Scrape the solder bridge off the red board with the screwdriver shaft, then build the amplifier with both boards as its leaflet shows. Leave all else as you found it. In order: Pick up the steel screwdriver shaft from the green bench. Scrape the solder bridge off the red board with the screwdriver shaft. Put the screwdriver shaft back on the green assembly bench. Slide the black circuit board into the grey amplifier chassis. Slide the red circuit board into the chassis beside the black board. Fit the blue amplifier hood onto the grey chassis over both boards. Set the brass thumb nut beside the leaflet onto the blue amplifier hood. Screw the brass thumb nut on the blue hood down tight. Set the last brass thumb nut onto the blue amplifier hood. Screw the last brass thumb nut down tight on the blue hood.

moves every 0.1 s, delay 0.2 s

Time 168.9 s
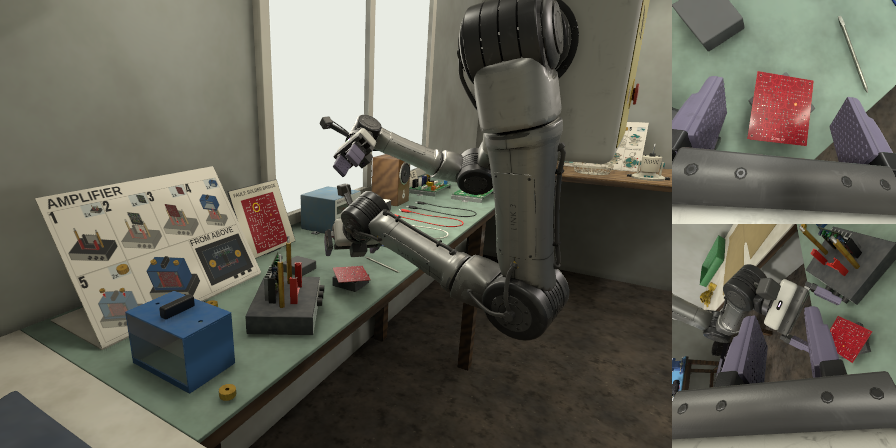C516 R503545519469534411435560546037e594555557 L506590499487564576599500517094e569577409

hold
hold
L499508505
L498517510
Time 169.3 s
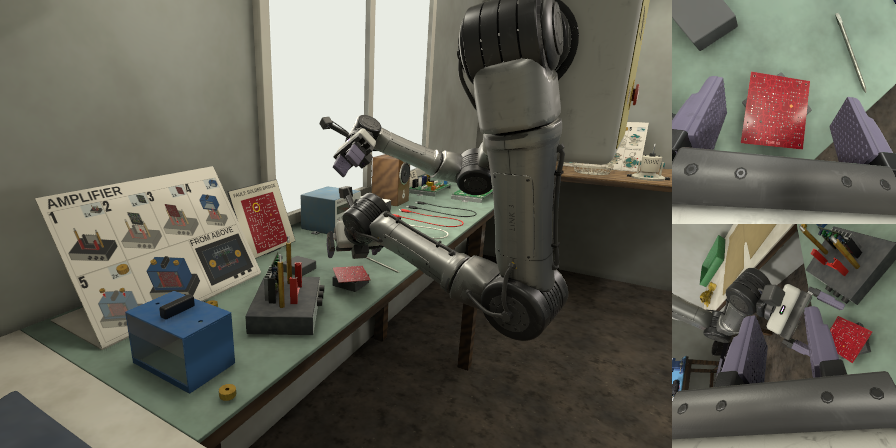C516 R503545519469534411435560546037e594555557 L506591500487564576599500516094e569578409

L498522512
L498522509
L499519504
L500515501
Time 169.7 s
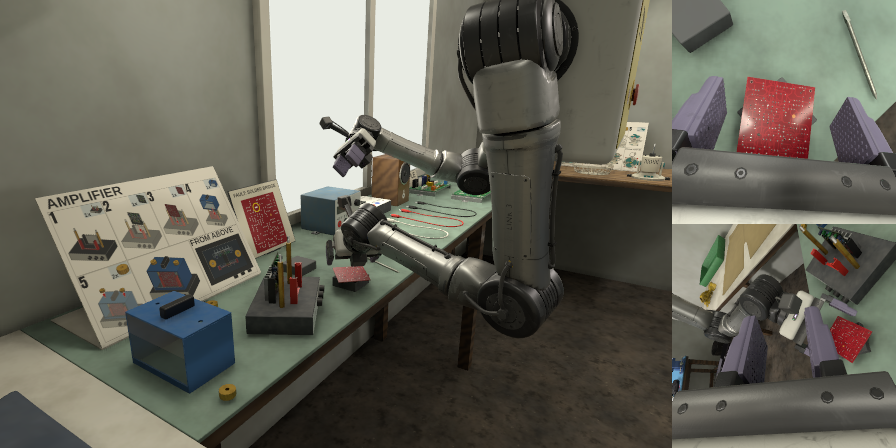C516 R503545519469535411435560546037e594555557 L505599504487564576599500516094e568578411

L500510500
L500506500
L500503500
hold
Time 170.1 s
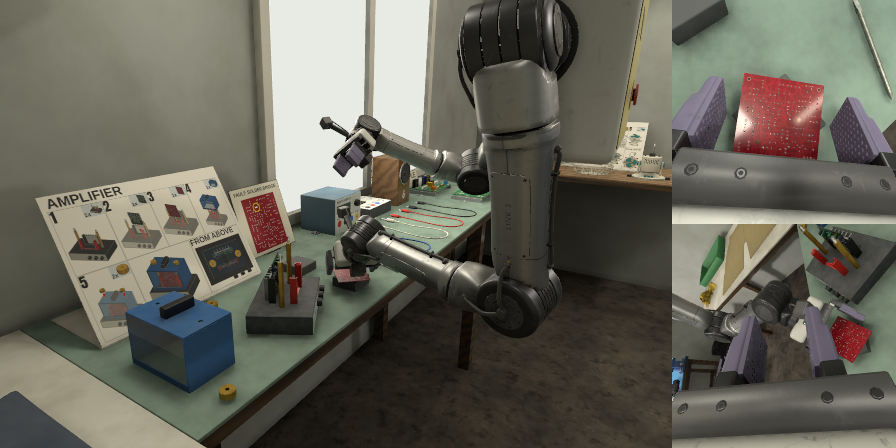C516 R503545519469534411435560546037e594555557 L505604504487564576599500516094e568578410

hold
L500500499500501500460
L500500500500501500460
L500500500500500500460
L500500500500500500460
